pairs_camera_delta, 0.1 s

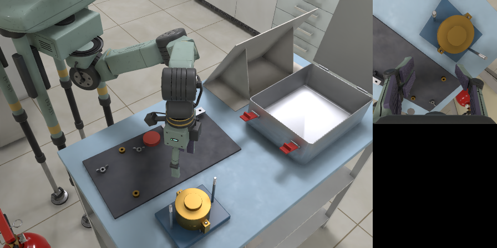R -14 91 861, 0 70 71, -30 68 -67, 74. Base. Camera 862, 1 -69 -72

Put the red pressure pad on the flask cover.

position x=-23 y=-34 z=+37 rotation rx=+0.6 ry=-4.4 rz=-3.8 | base forward=+0 left=+0 turn_left=+0.0
